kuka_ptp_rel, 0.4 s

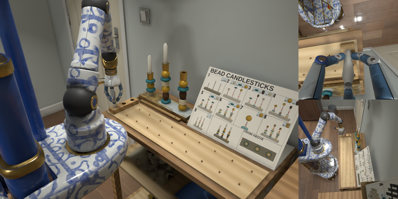R joints -31 31 14 114 -12 36 2, 369 280 78, 0 0 -100, 64 77 0, 16, tips 0 -17 145, 14 8 145, -13 8 145. Torso joints 501. Base. Camera -252 -702 688, 58 66 -47, 74 -67 -4

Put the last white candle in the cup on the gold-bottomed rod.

PTP_REL {A1 3.38, A2 -5.51, A3 1.55, A4 -1.35, A5 2.27, A6 6.65, A7 -3.94}
GRIP(1.2)
